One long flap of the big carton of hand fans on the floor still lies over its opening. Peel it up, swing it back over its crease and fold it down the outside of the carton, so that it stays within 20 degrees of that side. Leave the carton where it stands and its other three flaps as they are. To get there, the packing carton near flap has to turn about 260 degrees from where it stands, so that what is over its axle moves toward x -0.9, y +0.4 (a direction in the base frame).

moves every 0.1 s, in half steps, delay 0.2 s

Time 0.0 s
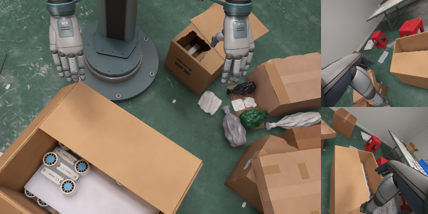C567 R472676352501600499521499402093t515490622i521603619m504605623r487605619l472601598e440565429 L565659347499600500479500598093t515510622i521397619m504395623r487394619l472398598e516564425

hold
Rt507504501i500503499m500501500
Rt534523501i501509496m500510498r500504498
Rt556553489i503523487m500522492r498514493l497504497
Rt551578469i505529479m500531485r497523486l494509493
Rt515586455i504526478m501534477r496529478l491515487
Rt486566461r497520483l492515485
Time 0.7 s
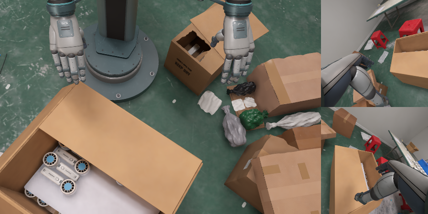C567 R472676352501600499521499402088t549511623i522614614m504615621r487611617l471602598e440565429 L565659347499600500479500598093t515510622i521397619m504395623r487394619l472398598e516564425

Rt480534479i501503496m500509492l495506494
Ri500497503m500499500r499505495l498502497
Ri499484513m500493506r500499501l499499501
Rt502497502i498467516m500472516r501484511l501493506
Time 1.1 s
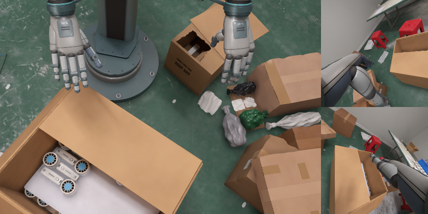C567 R472676352501600499521499402029t563600575i526639594m505648599r483638596l461619584e440565429 L565659347499600500479500598093t515510622i521397619m504395623r487394619l472398598e516564425

Rt505495504i498458511m500459514r503463517l503478512
Rt505495503i498469504m500459509r503459513l505466511
Rm500474502r502466504l504470506
Ri499493499m500487500r501481500l503482501
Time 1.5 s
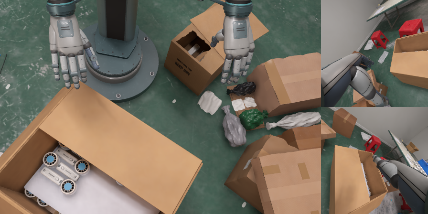C567 R472676352501600499521499402000t562598578i524600611m504614616r485614610l463604594e440565429 L565659347499600500479500598093t515510622i521397619m504395623r487394619l472398598e516564425

Rt501499501i500496499m500493499r500491499
Rr500496499l501495499
Rt500500501 Lt507496501i500497499m500499500
Rl500498499 Lt534477501i501491496m500490498r500496499
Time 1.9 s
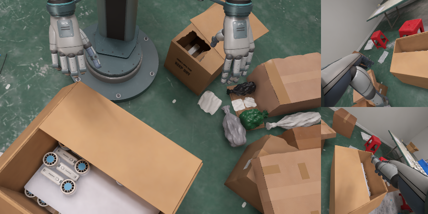C567 R472676352501600499521499402000t565596579i523589610m505594616r486588611l467579597e440565429 L565659347499600500479500598093t515510622i521397619m504395623r487394619l472398598e516564425

Lt556447489i503477487m500481494r498486493l497496497
Lt551422469i505471479m500465482r497476485l494491493
Lt515414455i504474478m500470481r496471477l491485487
Lt485434461r497479481l491485485
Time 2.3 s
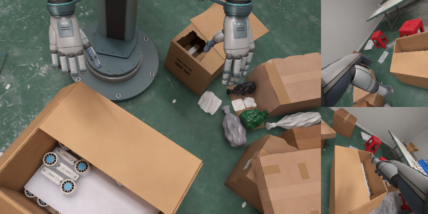C567 R472676352501600499521499402000t565596580i523589610m505593616r486587611l467577596e440565429 L565659347499600500479500598081t562476619i523380611m504381619r486385615l470396597e516564425

Lt477463478i501494493m501490491r498489488
Lt488489494m501494495r499496495
Lt493497500i501499498m500496495
R500504500 L500504500t497499500i500500499
